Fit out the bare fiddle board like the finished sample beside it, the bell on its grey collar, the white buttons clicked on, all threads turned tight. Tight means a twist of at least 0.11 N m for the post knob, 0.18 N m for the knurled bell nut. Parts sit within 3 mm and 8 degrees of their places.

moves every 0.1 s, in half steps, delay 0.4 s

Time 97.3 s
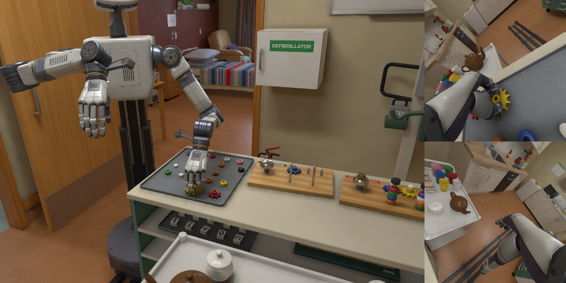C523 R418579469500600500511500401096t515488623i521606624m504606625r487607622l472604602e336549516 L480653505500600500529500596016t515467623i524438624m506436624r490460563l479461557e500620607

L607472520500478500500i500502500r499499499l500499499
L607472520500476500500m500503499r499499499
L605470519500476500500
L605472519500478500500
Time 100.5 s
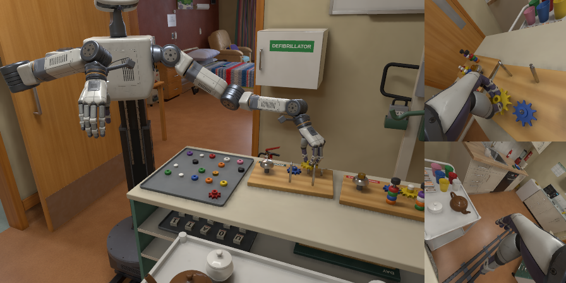C523 R418579469500600500511500401096t515488623i521606624m504606625r487607622l472604602e336549516 L596642527500600500447500585015t516468624i523439625m506437625r490457558l478459552e525594603

L498502496
L499504499
L500510500
L500512500
L500514500
L500512500
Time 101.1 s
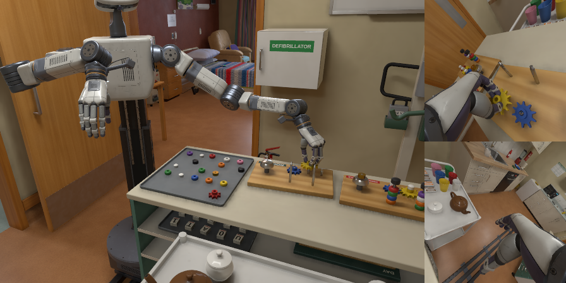C523 R418579469500600500511500401096t515488623i521606624m504606625r487607622l472604602e336549516 L596642526500600500445500584015t516468624i523439625m506437625r490457558l478459552e524595602

L500512500
L500508500
hold
hold
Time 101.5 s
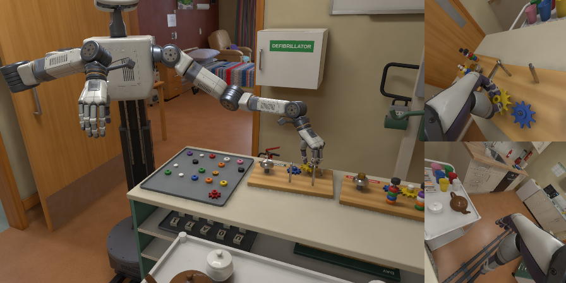C523 R418579469500600500511500401096t515488623i521606624m504606625r487607622l472604602e336549516 L596644526500600500445500584015t516468624i523439625m506437625r490457558l478459552e524595602

hold
L499510499
L499522499
L500526500
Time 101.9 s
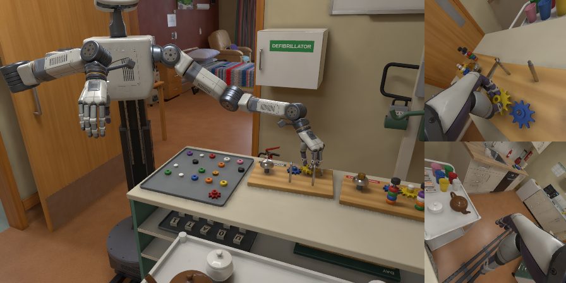C523 R418579469500600500511500401096t515488623i521606624m504606625r487607622l472604602e336549516 L596646526500600500445500584015t516468624i523439625m506437625r490457558l478459552e524596602

L500518500
L500508500
hold
hold
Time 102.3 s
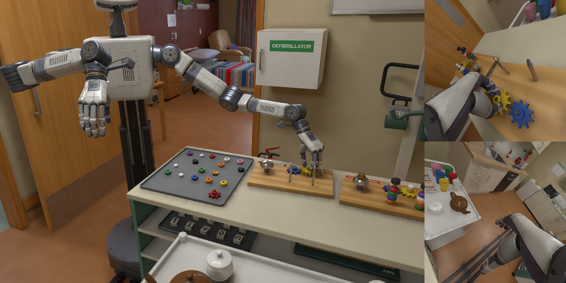C523 R418579469500600500510500401096t515488623i521606624m504606625r487607622l472604602e336549516 L596648526500600500445500584015t516468624i523439625m506437625r490457558l478459552e523596601

Lt500496499i500501499r500500501
Lt500499500i500501500m500501500r500500501
Lt500501500i500499500m500499500r500500499
Lt500503500i500497500m500497500r500500499
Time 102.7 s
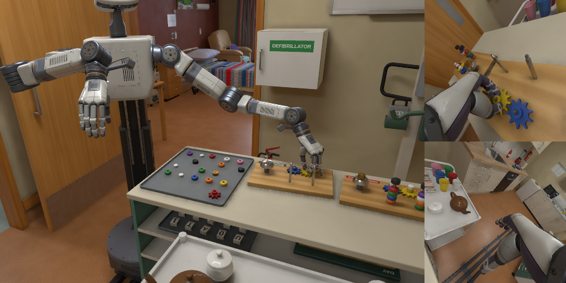C523 R418579469500600500511500401096t515488623i521606624m504606625r487607622l472604602e336549516 L596650526500600500445500584015t515468624i523439625m506437625r490458558l478459552e523596600

Lt500505500i500495500m500495500
Lt500509500i500490500m500491500r500502503l500501502
Lm500494500r500503504l501502503
Lr500501507l500501505
Lr500500505
Ll500500503
Lr500500502
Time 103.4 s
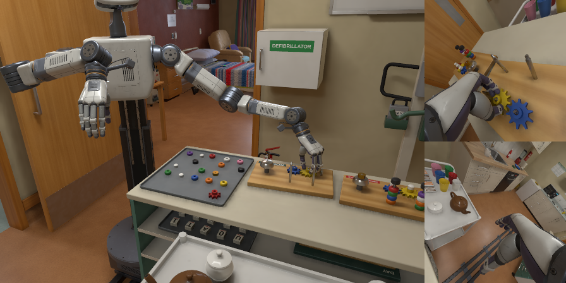C523 R418579469500600500510500401096t515488623i521606624m504606625r487607622l472604602e336549516 L596650526500600500445500584029t515475624i523432625m506430625r490459559l478460553e523596600

L500498500l501500502
L500492500
L500466500
L496440499
L483422495496498504500
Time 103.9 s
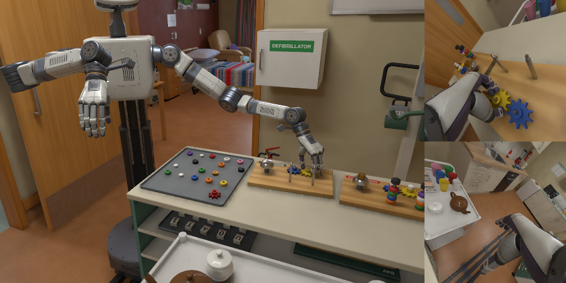C523 R418579469500600500510500401096t515488623i521606624m504606625r487607622l472604602e336549516 L596650526500600500445500584035t515479624i523428625m506429625r490460565l478461558e523596600

L464424491493498510500
L450438486487498520500
L439458484481500526500
L430472481477500531500
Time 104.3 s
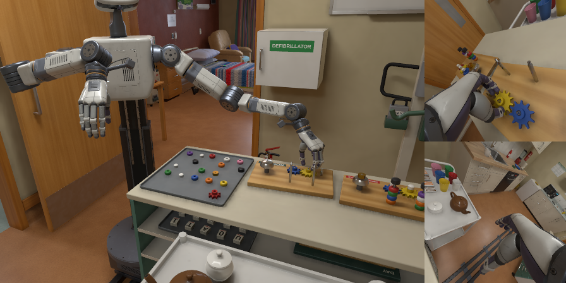C523 R418579469500600500511500401096t515488623i521606624m504606625r487607622l472604602e336549516 L596644526500600499445500584035t515479624i523428625m506429625r490460566l479461559e524595602

L424476479477498531500
L423478477477498531500
L420480478477498531500
L424484479477498531500
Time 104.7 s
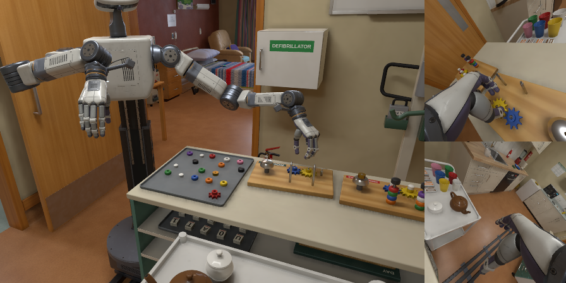C523 R418579469500600500511500401096t515488623i521606624m504606625r487607622l472604602e336549516 L586631523488599491444501583035t515479624i523428625m506429625r490460566l479461560e524596607

L433494481478498529500
L451514485484498520500
L470530491
L487526496497500503500
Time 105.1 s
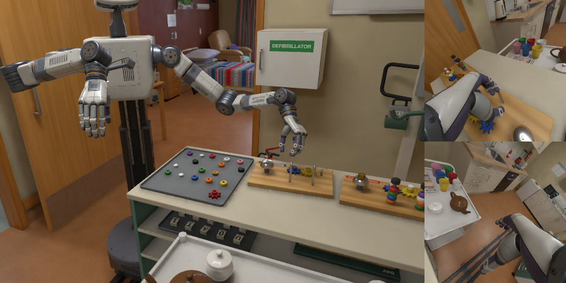C523 R418579469500600500510500401096t515488623i521606624m504606625r487607622l472604602e336549516 L570626518468591475442503582035t515479624i523428625m506429625r490460566l479461560e518604609

hold
hold
L500502500
hold
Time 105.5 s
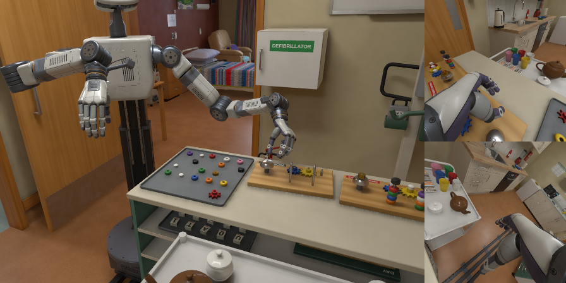C523 R418579469500600500510500401096t515488623i521606624m504606625r487607622l472604602e336549516 L558627515457583464441504580035t515479624i523428625m506429625r490460566l479461560e511610609

Li500498500
Lt500508501i499490502m499508496
Lt500520502i496480502m499524477
Lt500525500i495473499m499526462
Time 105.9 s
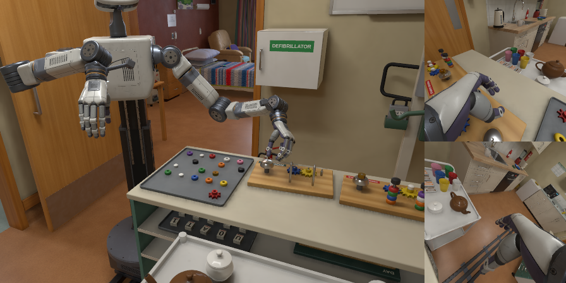C523 R418579469500600500511500401096t515488623i521606624m504606625r487607622l472604602e336549516 L558629515456582464441504581035t515479624i523428625m506429625r490460566l479461560e511611609

Lt500526497i495477497m501517461
Li495485497m501506475
hold
Lm501501494
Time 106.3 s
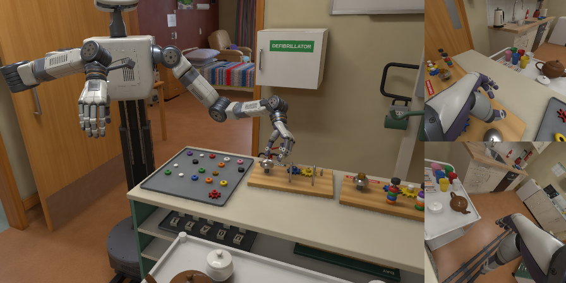C523 R418579469500600500511500401096t515488623i521606624m504606625r487607622l472604602e336549516 L558629514456582464441504581047t515492626i521413628m504446611r490460566l479461560e511611609

Lm500500495
hold
hold
L474504490500512500500t500483501i500512501
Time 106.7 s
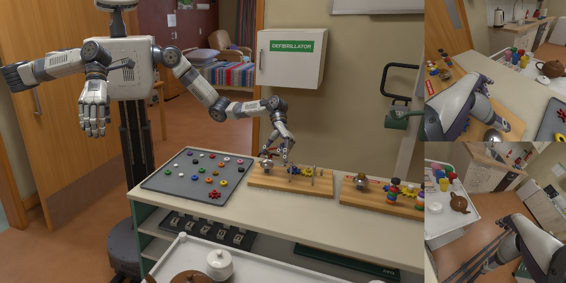C523 R418579469500600500510500401096t515488623i521606624m504606625r487607622l472604602e336549516 L558629514456582464441504581071t515512623i515395624m506457578r490460566l479461560e511611609

L444510481500524500500
L418516470500534500500t500485501i500513501
L408518467500538500500t500487500i500512500
L404518463500540500500t500485500i500512500
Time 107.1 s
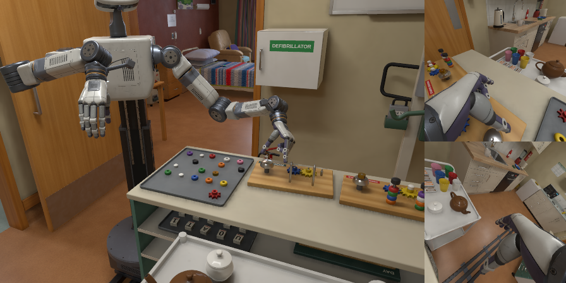C523 R418579469500600500511500401096t515488623i521606624m504606625r487607622l472604602e336549516 L558629514456582464441504581071t515512623i515396624m506457574r490460566l479461560e511611609

L401518463500540500500t500486500i500511500
L402518464500540500500t500490500i500511500
L401518465499540501500t500499500i500503500
L402518464499540501500t500495499i500507499m501500497r500500497l500500498
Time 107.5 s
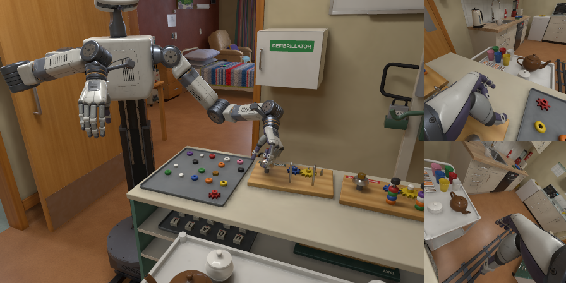C523 R418579469500600500510500401096t515488623i521606624m504606625r487607622l472604602e336549516 L541632509449583476462504593041t515491624i515414626m506457574r490460566l479461560e509612607

L402520464500540500500t500502500i500502500m500500501r500500501l500501500
L411526467500538500500t500497499i500506499m501500500r500500499l500500499
L420532472501534501500t500499500i500502500m500500502r500500502l500500501
L448544482501522501500t500497500i500503500m500499500r499500500
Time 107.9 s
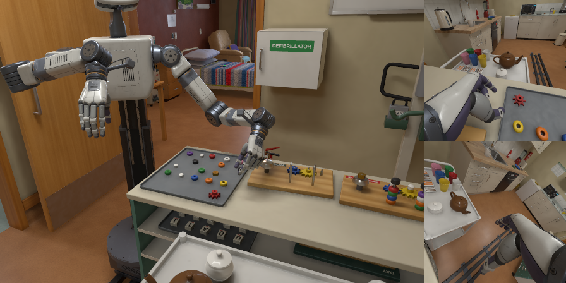C523 R418579469500600500510500401096t515488623i521606624m504606625r487607622l472604602e336549516 L520636502444582491490504599025t515481624i515424626m506457574r490460566l479461559e507614600

L474552492t500502501i500498501m500500501r500500501
L493540499t500497500i500504500m500500499r500500499
L499518501t500501500i499500500m500500501r501500500
L500504500
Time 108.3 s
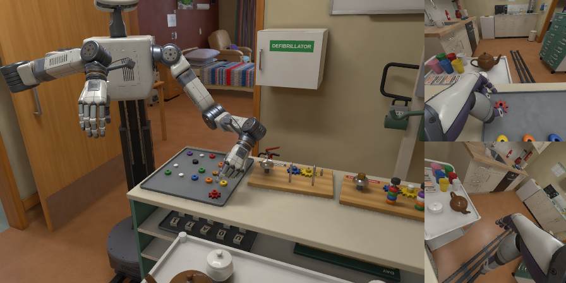C523 R418579469500600500510500401096t515488623i521606624m504606625r487607622l472604602e336549516 L503642496444582506515503599020t515478624i515429625m507457574r490460566l479461559e503614591

Lt500501500i500498500r500500501
hold
hold
hold
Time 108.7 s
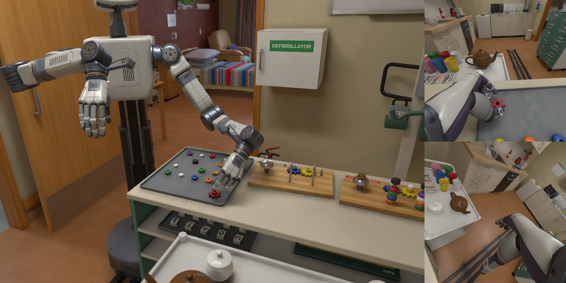C523 R418579469500600500511500401096t515488623i521606624m504606625r487607622l472604602e336549516 L501648496444582507517503598019t515477624i515430625m506457574r490460566l478461559e501615589

L501512499
L501524499
L500528497
L501526499
L500518500
L500508500
